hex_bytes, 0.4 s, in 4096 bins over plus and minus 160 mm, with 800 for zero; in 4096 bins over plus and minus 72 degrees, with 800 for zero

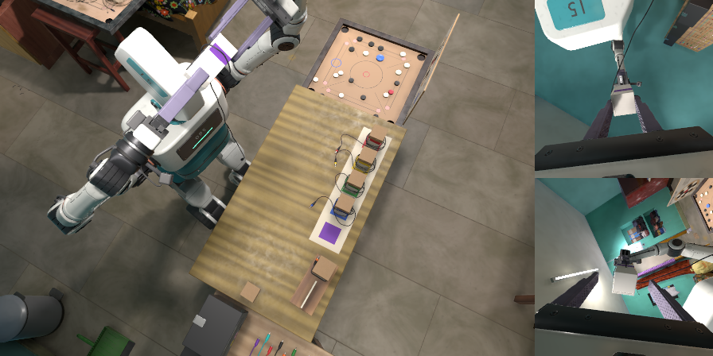R -189 622 426, 63 -10 77, -39 81 43, 115. L -129 612 498, -64 11 -76, 67 57 -47, 48. Base. Camera 1416, -7 95 32, 100 7 0

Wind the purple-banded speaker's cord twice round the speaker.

78C75B8187B88318020307937B37EF8377B07FBB2D800800800
